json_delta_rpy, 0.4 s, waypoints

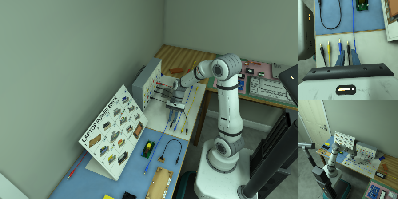R 383 -124 40, 1 49 -87, 100 -3 0, 20. Base. Camera 225 673 965, 27 -68 -68, -94 -35 -1

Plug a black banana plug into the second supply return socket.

{"arm": {"position": {"x": 1.2, "y": 14.3, "z": -23.4}, "rotation": {"roll": 0.5, "pitch": 0.0, "yaw": -0.9}}, "base": {"forward": -0.1, "left": 0.0, "turn_left": 0.0}}
